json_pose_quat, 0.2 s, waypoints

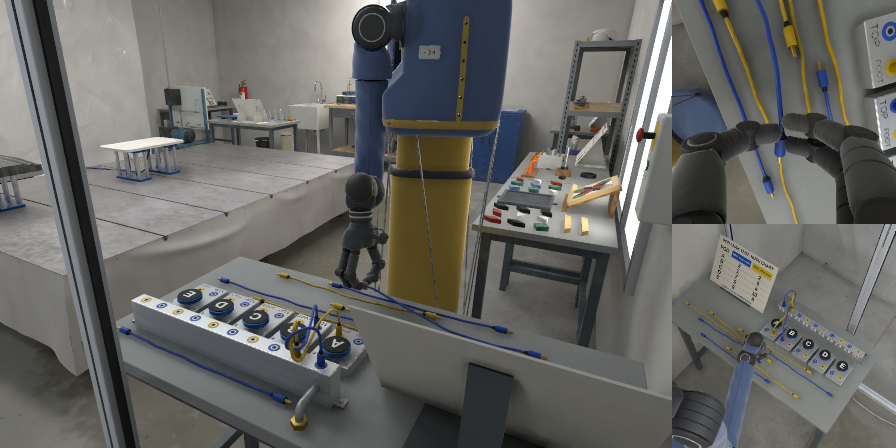R 615 -203 59, 15 6 -99, 76 -64 8, 1, tips 0 -15 159, 15 7 160, -15 12 160. Base. Camera 1641 -108 605, -93 -15 -34, -16 99 0
{"arm": {"position": [0.615, -0.203, 0.059], "rotation": [0.005, 0.903, 0.422, 0.081], "gripper": 0.001, "thumb": [0.000, -0.015, 0.159], "index": [0.015, 0.007, 0.160], "middle": [-0.015, 0.012, 0.160]}, "base": [0.000, 0.000, 0.000]}

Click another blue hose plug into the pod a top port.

{"arm": {"position": [0.618, -0.194, 0.073], "rotation": [0.010, 0.926, 0.356, 0.127], "gripper": 0.000, "thumb": [0.000, -0.007, 0.155], "index": [0.015, 0.002, 0.157], "middle": [-0.015, 0.006, 0.157]}}
